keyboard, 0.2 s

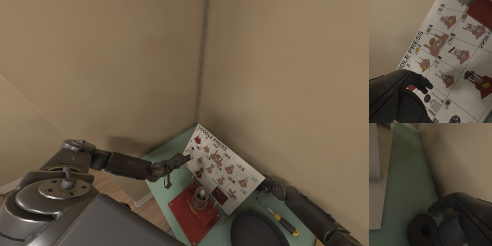R 437 777 269, -1 100 1, 2 -1 100, 69, tips 12 -2 104, 20 80 105, 5 80 105, -8 34 55, -18 33 50. L -5 655 345, 22 87 45, -81 42 -41, 69, tips 13 2 105, 20 -80 106, 5 -80 105, -8 -34 55, -18 -33 50. Base. Camera 801, 0 70 71, 100 0 0

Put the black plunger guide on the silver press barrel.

R> f1 x1
